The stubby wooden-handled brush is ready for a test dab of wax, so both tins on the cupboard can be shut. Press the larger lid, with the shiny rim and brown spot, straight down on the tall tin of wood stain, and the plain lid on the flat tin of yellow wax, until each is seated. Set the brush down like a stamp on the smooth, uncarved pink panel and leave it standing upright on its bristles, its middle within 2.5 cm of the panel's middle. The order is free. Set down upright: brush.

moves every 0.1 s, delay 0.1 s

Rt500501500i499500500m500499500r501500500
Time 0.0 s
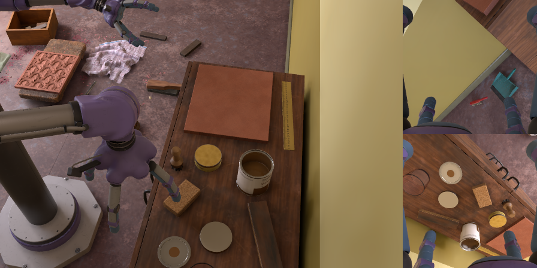C552 R462716375500600500525500597196t500390679i609500679m500609679r391500679 L445768595591532474471506404196t500610679i610500679m500390679r390500679

R505502500502499499500t500512500i488500500m500488500r512500500
R512505501504496496500
R519509503507493493500t500510500i489500500m500489500r511500500
R524511506510491492500t500506499i490500499m500490499r510500499
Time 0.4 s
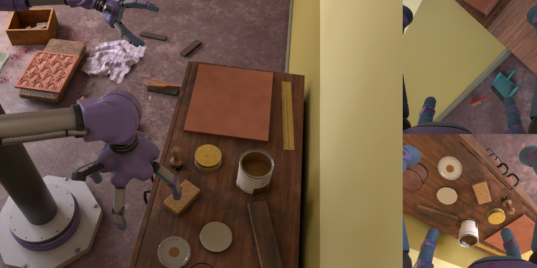C552 R465717376504600504521495598177t500401679i598500679m500598679r402500679 L445768595591532474471506404196t500610679i610500679m500390679r390500679

R525512509511490491500t500505500i489500500m500489500r511500500
R524513512511489490500t500505500i489500500m500489500r511500500
R520514514512488489500t500507500i488500500m500488500r512500500
R518514516512488488500t500508500i489500500m500489500r511500500
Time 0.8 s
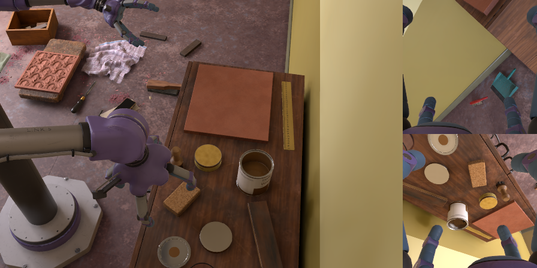C552 R475723380514597521504478597159t500408679i586500679m500586679r414500679 L445768595591532474471506404196t500610679i610500679m500390679r390500679

R515514519512488488500t500509500i489500500m500489500r511500500
R512514520511488488500t500509500i488500500m500488500r512500500
R510514521511489488500t500509500i488500500m500488500r512500500
R508513522511489487500t500509500i488500500m500488500r512500500
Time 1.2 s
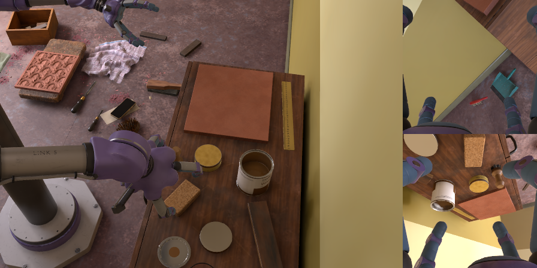C552 R482729390525587542480462590130t500420679i570500679m500570679r430500679 L445768595591532474471506404196t500610679i610500679m500390679r390500679

R506512523511489486500t500509500i488500500m500488500r512500500
R504512523510490486500t500509500i488500500m500488500r512500500
R502512523510491485500t500511500i488500500m500488500r512500500
R501512523510492484500t500512500i488500500m500488500r512500500
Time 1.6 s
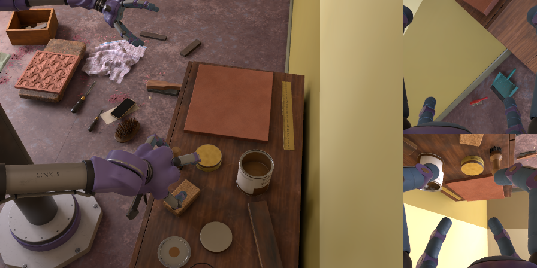C552 R484733400534574558459456580105t500432679i557500679m500557679r443500679 L445768595591532474471506404196t500610679i610500679m500390679r390500679

R500512523509493483500t500512500i487500500m500487500r513500500
R499511523508494483500t500512500i488500500m500488500r512500500
R498511521507496482500t500512500i494500500m500494500r506500500
R497511519505498482500t500512500i496500500m500496500r504500500
